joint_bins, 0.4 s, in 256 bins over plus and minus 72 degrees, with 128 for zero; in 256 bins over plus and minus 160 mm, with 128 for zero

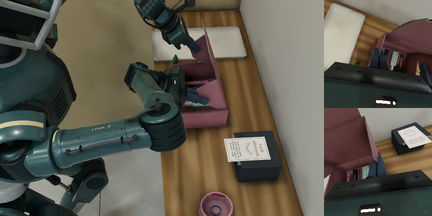R joints 104 10 -112 111 -142 95 121, 519 -25 116, 87 -18 -45, -21 -98 -3, 2. L joints 108 46 -102 113 -114 69 72, 541 160 150, 63 -5 -78, -4 -100 4, 2. Torso joints 345. Base. Camera 239 -797 1007, 13 65 -75, 98 -20 0

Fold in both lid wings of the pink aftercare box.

130 114 107 129 114 139 152 7 120 136 122 148 87 126 153 7 128 128 128 128
